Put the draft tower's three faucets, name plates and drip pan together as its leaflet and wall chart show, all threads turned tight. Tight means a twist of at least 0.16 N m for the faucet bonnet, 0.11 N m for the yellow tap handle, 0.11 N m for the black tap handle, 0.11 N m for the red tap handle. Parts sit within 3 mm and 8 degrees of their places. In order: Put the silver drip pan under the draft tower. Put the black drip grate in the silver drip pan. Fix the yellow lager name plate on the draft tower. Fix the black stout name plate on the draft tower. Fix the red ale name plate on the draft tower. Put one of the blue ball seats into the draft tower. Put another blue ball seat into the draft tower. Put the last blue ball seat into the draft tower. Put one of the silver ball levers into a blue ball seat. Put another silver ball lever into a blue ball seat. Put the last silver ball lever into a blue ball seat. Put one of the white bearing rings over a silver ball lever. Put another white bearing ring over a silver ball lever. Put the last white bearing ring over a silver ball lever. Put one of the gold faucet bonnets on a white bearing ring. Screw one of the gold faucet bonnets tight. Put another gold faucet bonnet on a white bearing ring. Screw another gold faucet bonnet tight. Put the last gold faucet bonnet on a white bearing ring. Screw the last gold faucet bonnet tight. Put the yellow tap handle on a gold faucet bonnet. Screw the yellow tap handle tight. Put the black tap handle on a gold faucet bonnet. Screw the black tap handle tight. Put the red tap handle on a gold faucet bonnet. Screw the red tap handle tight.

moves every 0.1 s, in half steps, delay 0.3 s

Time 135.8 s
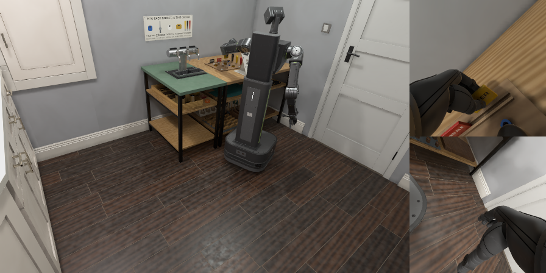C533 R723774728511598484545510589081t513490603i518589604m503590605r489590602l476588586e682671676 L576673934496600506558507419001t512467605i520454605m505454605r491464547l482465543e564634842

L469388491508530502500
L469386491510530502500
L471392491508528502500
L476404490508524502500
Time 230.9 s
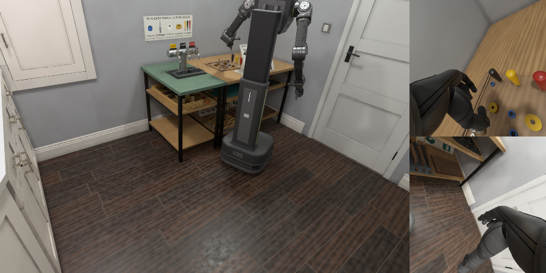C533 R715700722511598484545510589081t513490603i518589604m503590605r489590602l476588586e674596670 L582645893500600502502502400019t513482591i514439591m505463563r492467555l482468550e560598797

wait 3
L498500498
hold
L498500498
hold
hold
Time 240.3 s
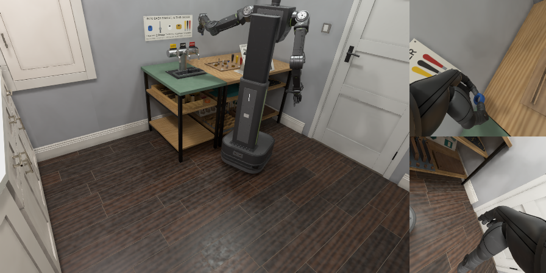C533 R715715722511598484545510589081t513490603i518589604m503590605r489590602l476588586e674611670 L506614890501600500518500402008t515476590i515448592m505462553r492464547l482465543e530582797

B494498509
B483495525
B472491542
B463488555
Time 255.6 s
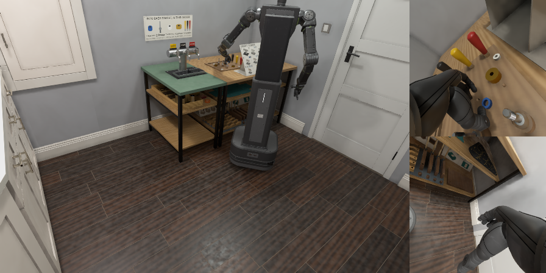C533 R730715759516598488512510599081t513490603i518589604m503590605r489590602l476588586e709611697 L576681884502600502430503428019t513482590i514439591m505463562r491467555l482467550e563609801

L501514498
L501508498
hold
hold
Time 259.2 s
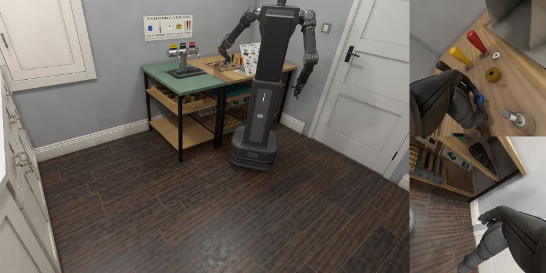C533 R730715759516598488512510599081t513490603i518589604m503590605r489590602l476588586e709611697 L576681884502600502430503428008t514476590i515448592m505462553r492465547l482465543e564609801

L493462493501482503500t501496498i501505498
L477438483502472504500t501497498i501504498m500500501
L462420474502466504500
L442410461501464506500t500498499m500500502r500500501l500500501
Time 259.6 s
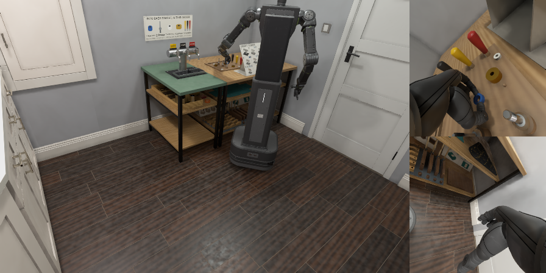C533 R730715759516598488512510599081t513490603i518589604m503590605r490590602l476588586e709611697 L576680884501600502432502427008t515476591i515448592m505462553r492464547l482465543e563609800

L428408452501464506500
L418412446500466504500i500503499m500501502r500500502l501501502
L413416443501470503500
L409420442501472503500
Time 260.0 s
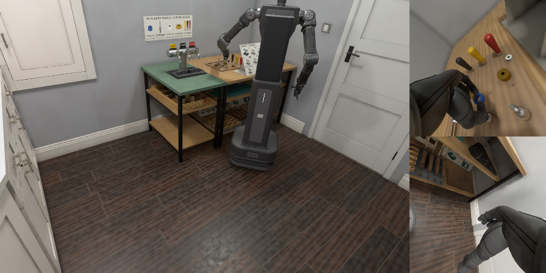C533 R730715759516598488512510599081t513490603i518589604m503590605r489590602l476588586e709611697 L569667879497600503447501415008t515476590i515447592m505462554r492465548l482465543e553606789

L405422440500474504500t499499499m500500501
L404426439500472504500r500501501l500500501
L402430438500470507500
L399434436500466507500m500500501
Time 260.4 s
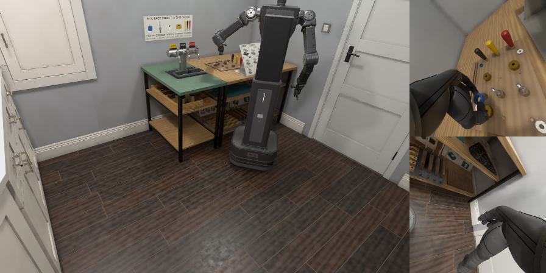C533 R730715759516598488512510599081t513490603i518589604m503590605r489590602l476588586e709611697 L552651868494600503465501406008t515476590i515447592m505463556r492465550l482466545e539597773

L397438435500466507500
L394442432498464506500
L392448431498464506500
L389454432500462507500
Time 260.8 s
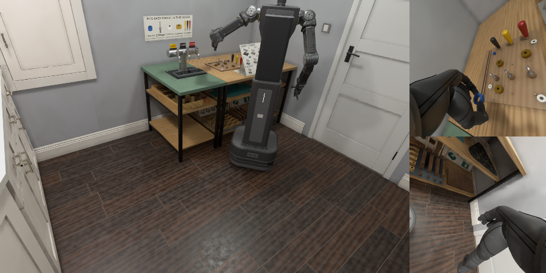C533 R730715759516598488512510599081t513490603i518589604m503590605r489590602l476588586e709611697 L537641859491600503481501402008t514476590i515447592m505463557r492465551l482466546e536592763

L390462430500462507500
L389468429500462507500
L387472428500462507500
L385480427500464507500
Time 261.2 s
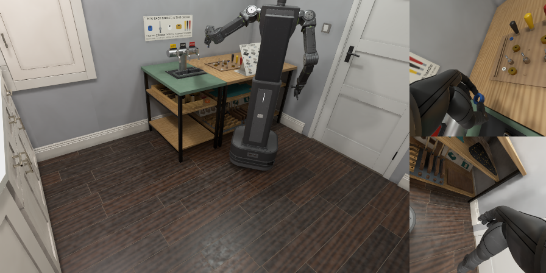C533 R730715759516598488512510599081t513490603i518589604m503590605r489590602l476588586e709611697 L519633848488599501501501400008t514476590i515447592m505463557r492466551l482466546e536590753

L385486427498468506500
L387490428498472506500
L390492430500474504500
L400496434500474504500
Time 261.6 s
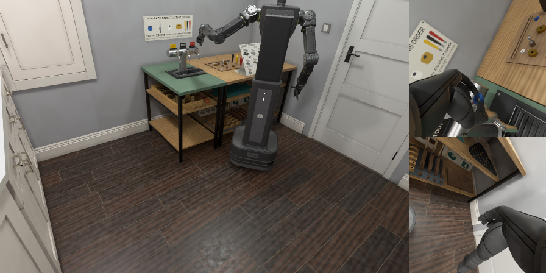C533 R730715759516598489512510599081t513490603i518589604m503590605r489590602l476588586e709611697 L500628836485599499522502403008t514476590i515447592m505463557r492466551l482466546e538589746

L412500441500474504500
L430504453501474506500
L449506465501476506500
L469510478500480504500
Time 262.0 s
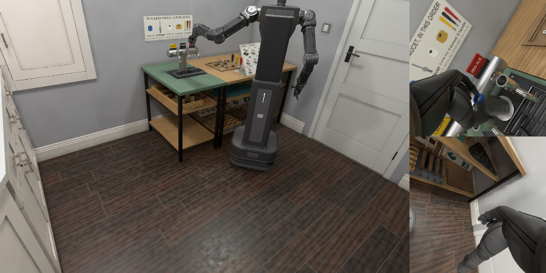C533 R730714759516598489512510599081t513490603i518589604m503590605r489590602l476588586e709611697 L482627825483599496537503407008t514476590i515447592m505463557r492466551l482466546e538587743

L482512487498486503500
L492510495
hold
hold
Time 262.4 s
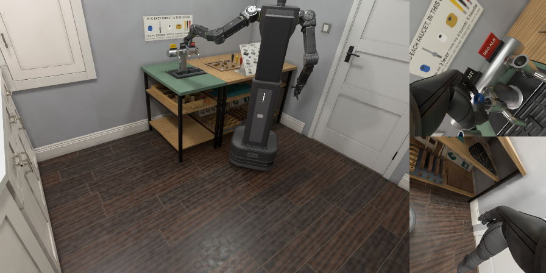C533 R730715759516598489512510599081t513490603i518589604m503590605r489590602l476588586e709611697 L473628819482598495548504413008t514476590i515447592m505463557r492466551l482466546e538588743

hold
hold
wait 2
L503498502
hold
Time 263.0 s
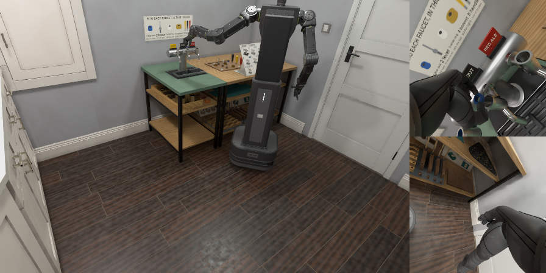C533 R730714759516598489512510599081t513490603i518589604m503590605r489590602l476588586e709611697 L472629818481598493550504414008t514476590i515447592m505463557r492466551l482466546e538588743

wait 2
L504506500503500502500
L506514499
L506518499503500502500
L503516499
L503512499
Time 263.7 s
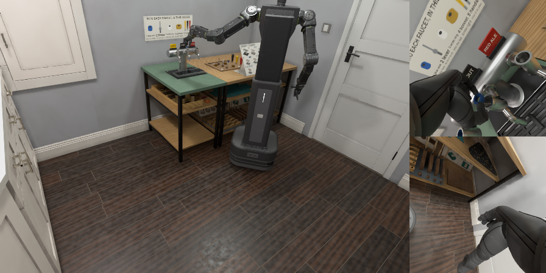C533 R730715759516598488512510599081t513490603i518589604m503590605r490590602l476588586e709611697 L473630819481598494550505414008t514476590i515447592m505463557r492466551l482466546e539589743

L502510501
L506506502
hold
L506502502
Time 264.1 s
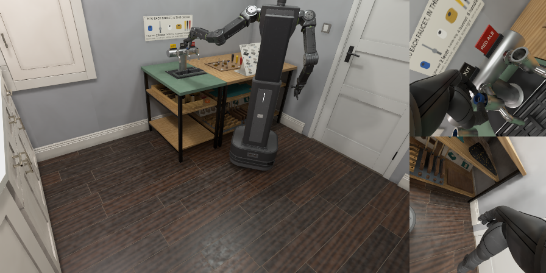C533 R730714759516598488512510599081t513490603i518589604m503590605r489590602l476588586e709611697 L473633819480598495550506414008t514476590i515447592m505463557r492466551l482466546e540590743

L503502502
L503502502
hold
hold
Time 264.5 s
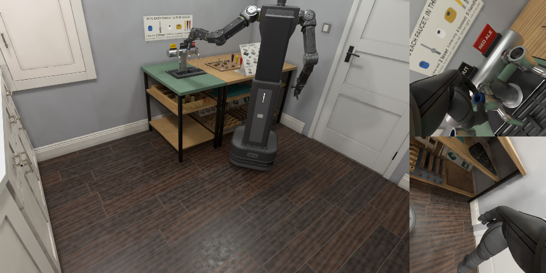C533 R730714759516598488512510599081t513490603i518589604m503590605r489590602l476588586e709611697 L473634819480598495550506414008t514476590i515447592m505463557r492466551l482466546e540590743

L502502501504500493500
L500502500509500486500
L500502500513500480500
L498502499513500480500
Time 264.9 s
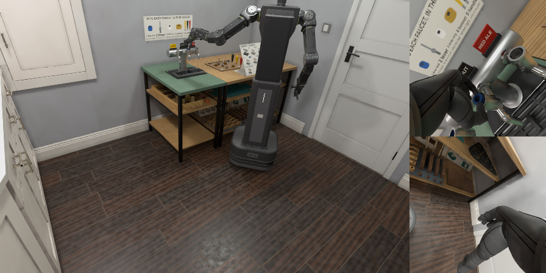C533 R730715759516598489512510599081t513490603i518589604m503590605r489590602l476588586e709611697 L473634819480598496550506414008t514476590i515447592m505463557r492466551l482466546e540590743

L500500500510500485500
hold
hold
hold
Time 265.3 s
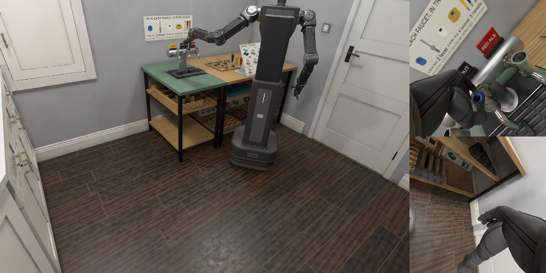C533 R730715759516598489512510599081t513490603i518589604m503590605r489590602l476588586e709611697 L473634819491600502551507414008t514476590i515447592m505463557r492466551l482466546e539590744

L502500501
hold
Li500502499
Lt499500500i500501500
Lt500501500i500499500
Lt500502500i500498500
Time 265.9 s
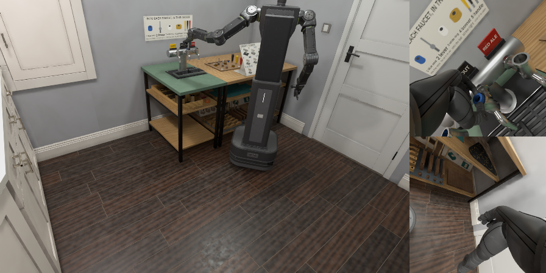C533 R730715759516598489512510599081t513490603i518589604m503590605r489590602l476588586e709611697 L473634819493600504551507414008t514476590i515447592m505463557r492466551l482466546e539590744

Lt500503500i500497500
Lt500504501i500497500
L502500501t500507501i499492500m500500502r500500502l500500501
Lt500507501i499494500m500500504
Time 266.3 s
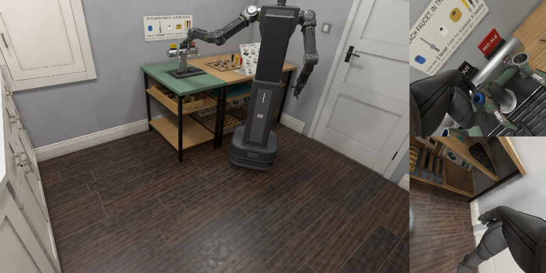C533 R730715759516598489512510599081t513490603i518589604m503590605r489590602l476588586e709611697 L473634819493600504551507414010t514477590i515445592m505463557r492466551l482466546e539590744

Lt499507501m500500504l500500502
Lt500501500m500500503r500500502
Lt500498500i500501500
Lr500500502l500500501
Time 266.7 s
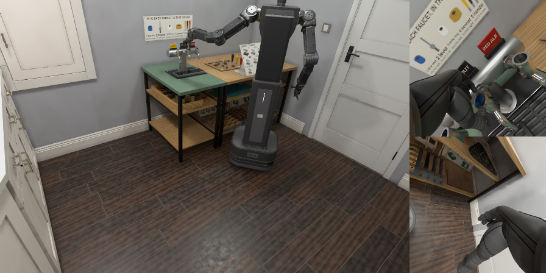C533 R730715759516598488512510599081t513490603i518589604m503590605r489590602l476588586e709611697 L473634819493600504551507414021t514484591i514438592m505463560r492466552l482466547e539590744

L502492501t500498500l500500501
L502482501
L502472501r500501501l501501501
L504464500
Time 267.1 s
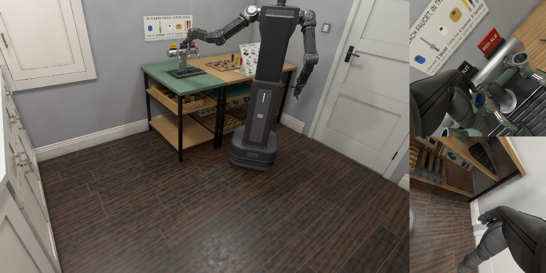C533 R730715759516598488512510599081t513490603i518589604m503590605r489590602l476588586e709611697 L473634819493600504551507414020t514483591i514439592m505463562r492466554l482466548e539590744

L503468499
L503480499
hold
hold
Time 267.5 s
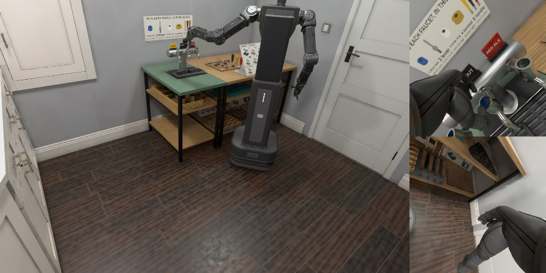C533 R730714759516598488512510599081t513490603i518589604m503590605r489590602l476588586e709611697 L473630819493600504551507414018t513482591i514439592m505463562r492466555l482467550e539589744

hold
L507494504503508502500
L514490509507516504500
L530482519512526508500
L546476532517532511500
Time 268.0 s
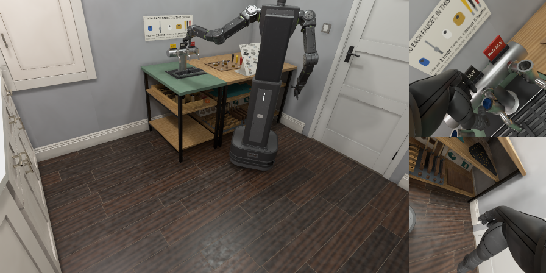C533 R730714759516598488512510599081t513490603i518589604m503590605r490590602l476588586e709611697 L473628819493600504551507414018t513482591i514439592m505463562r492467555l483467550e538589743

L569468551519536512500
L586464566519536512500
L598460577517534511500
L605458581515532510500
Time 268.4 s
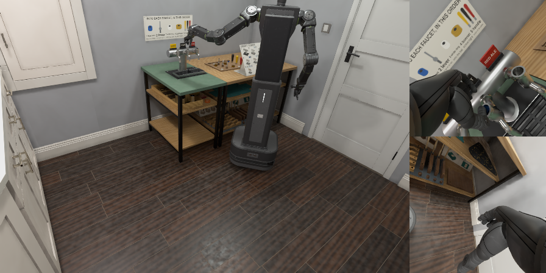C533 R730714759516598489512510599081t513490603i518589604m503590605r489590602l476588586e709611697 L478625823489599512537515408018t513482591i514439592m505463562r492467555l483467550e541591742

L607458582514528509500
L608458583512526508500
L608458583512524508500
L607458585510522506500
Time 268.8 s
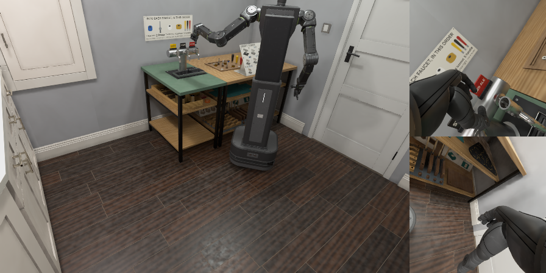C533 R730714759516598489512510599081t513490603i518589604m503590605r489590602l476588586e709611697 L491619834486596523519525405018t513482591i514439592m505463562r492467555l483467550e542593742

L606458584511520505500e487500539
L606458584511520505500
L607458582510518504500
L608458583508518505500
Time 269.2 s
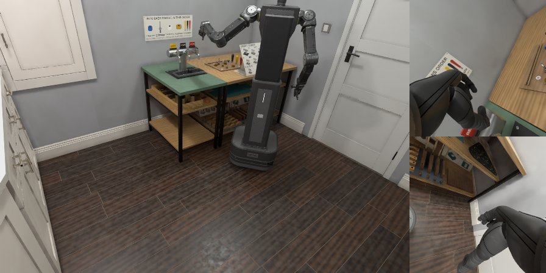C533 R730715759516598488512510599081t513490603i518589604m503590605r489590602l476588586e709611697 L511612850485594531503532405018t513482591i514439592m505463562r492467555l483467550e541594748

L607458585508516505500
L606458584508516505500
L606458584510516504500
L607458582510518504500
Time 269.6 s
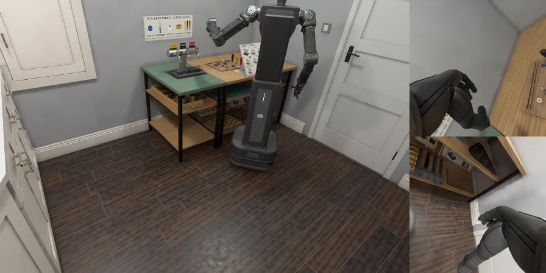C533 R730715759516598488512510599081t513490603i518589604m503590605r489590602l476588586e709611697 L527606863486592537493536407018t513482591i514439592m505463562r492467555l483467550e539594755

L607460582510522506500
L605460581512524508500
L605460581514526509500
L603458580515528507500
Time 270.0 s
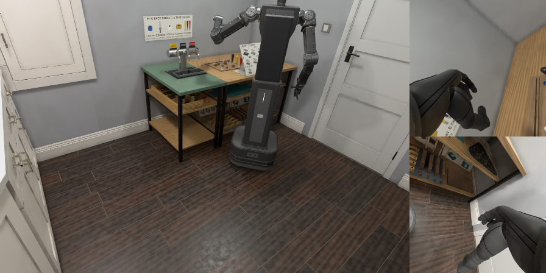C533 R730715759516598488512510599081t513490603i518589604m503590605r489590602l476588586e709611697 L544599877487590543484540410019t513482591i514439592m505463562r492467555l483467550e536593768

L602460579515528507500
L597460576515526507500
L589464568514524509500
L579468562512522508500
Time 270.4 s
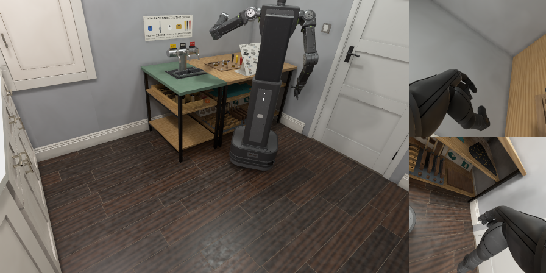C533 R730715759516598488512510599081t513490603i518589604m503590605r490590602l476588586e709611697 L562592892489586550469545416019t513482591i514439592m505463562r492467555l483467550e535587784

L567472552510518506500
L554476542508516503500
L536484525506510502500
hold
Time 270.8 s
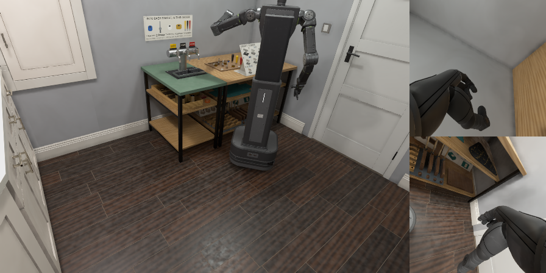C533 R730715759516598488512510599081t513490603i518589604m503590605r489590602l476588586e709611697 L579586906493581558454549426019t513482591i514439592m505463562r492467555l483467550e539582801

L508496503
hold
hold
hold
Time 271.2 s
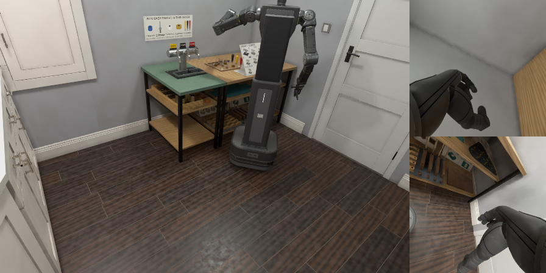C533 R730715759516598488512510599081t513490603i518589604m503590605r489590602l476588586e709611697 L584583910495580560449550430019t513482591i514439592m505463562r492467555l483467550e541583805

hold
hold
L499500494
hold
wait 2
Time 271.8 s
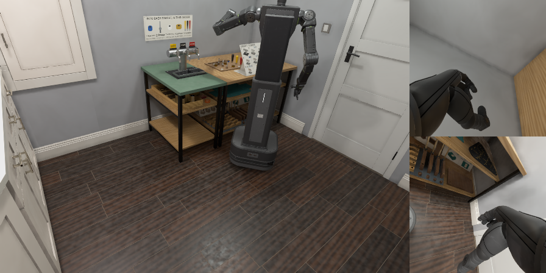C533 R730715759516598488512510599081t513490603i518589604m503590605r489590602l476588586e709611697 L584583910495579561449550430019t513482591i514439592m505463562r492467555l483467550e542583805

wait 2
R501504498 L501502498
R501512498e500512500 L501508498e500512500
R500522500e500522500 L502520497e500524500
R500532500e499534497 L502530497e500534500
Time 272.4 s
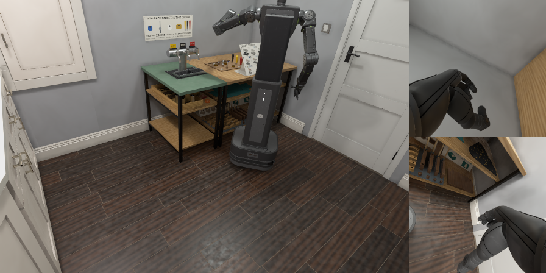C533 R730715759516598488512510599081t513490603i518589604m503590605r489590602l476588586e709611697 L584584910495579561449550430019t513482591i514439592m505463562r492467555l483467550e541583805

R501540498e499542497 L501540498e500544500
R501550498e500550500 L501548498e500550500
R501560498e500556504 L501558498e501556498
R500566500e499560509 L501562498e501558498
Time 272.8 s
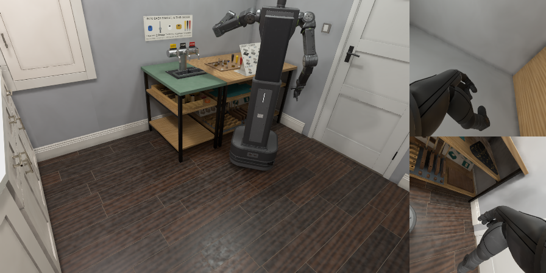C533 R730719759516598488512510599081t513490603i518589604m503590605r489590602l476588586e709614697 L584587910495579561449550430019t513482591i514439592m505463562r492467555l483467550e541586805

R501560498e500558504 L501560498e501556498
R501558498e501556503 L501556498e501556498
R501554498e500554500 L502552497e500554500
R501554498e500554500 L502552497e500554500
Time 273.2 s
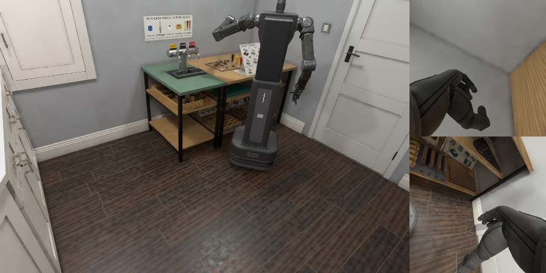C533 R730730759516598488512510599081t513490603i518589604m503590605r490590602l476588586e709626698 L584599910495579561449550430019t513482591i514439592m505463562r492467555l483467550e541597804

R500552500e501552498 L502550497e500552500
R500552500e500552500 L501552498e500552500
R500550500e500552500 L501550498e500552500
R501550498e501552498 L501548498e500552500
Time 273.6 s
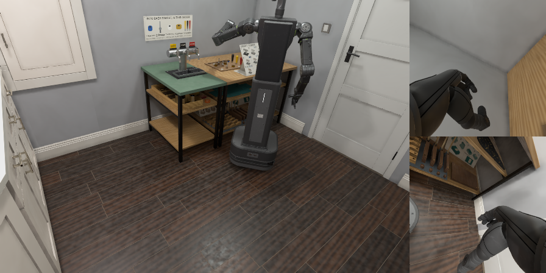C533 R730738759516598488512510599081t513490603i518589604m503590605r489590602l476588586e709633698 L584607910495579561449550430019t513482591i514439592m505463562r492467555l483467550e542604804

R501552498e500552500 L501550498e500552500
R501552498e500552500 L501550498e500552500
R501552498e500552500 L501550498e500552500
R501554498e500554500 L502550497e500552500
